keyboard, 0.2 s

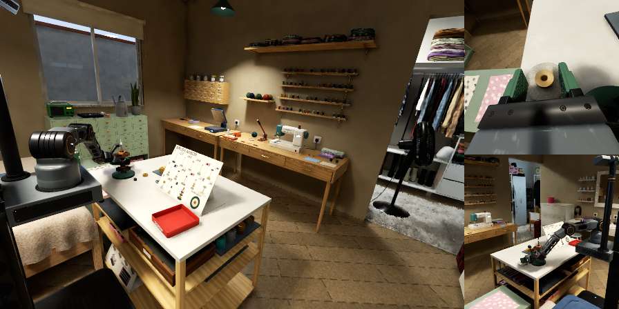R -764 580 1478, 53 35 77, 83 0 -56, 56. Base. Camera 1428, 3 31 95, 100 -8 0

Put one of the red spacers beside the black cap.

> a21 r27 s29 e1 x8
